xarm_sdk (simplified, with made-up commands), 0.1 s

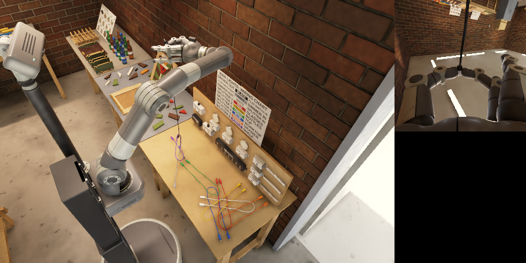R 522 281 1673, -51 86 -1, -86 -51 -3, 6, tips 0 -17 158, 30 98 176, 0 12 160, -30 95 177. Base. Camera 19 -713 2280, 38 56 -74, 83 -56 0
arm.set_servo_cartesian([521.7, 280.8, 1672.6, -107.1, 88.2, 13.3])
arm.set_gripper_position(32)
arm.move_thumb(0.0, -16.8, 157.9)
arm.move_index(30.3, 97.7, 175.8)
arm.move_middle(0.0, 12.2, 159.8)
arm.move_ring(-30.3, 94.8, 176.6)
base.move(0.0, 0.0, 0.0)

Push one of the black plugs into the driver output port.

arm.set_servo_cartesian([528.6, 281.8, 1701.5, -269.8, 77.6, -149.9])
arm.set_gripper_position(0)
arm.move_thumb(0.0, -0.3, 147.7)
arm.move_index(30.3, 97.6, 175.8)
arm.move_middle(0.0, -13.0, 143.2)
arm.move_ring(-30.3, 94.5, 176.7)
base.move(0.1, 0.0, 0.0)
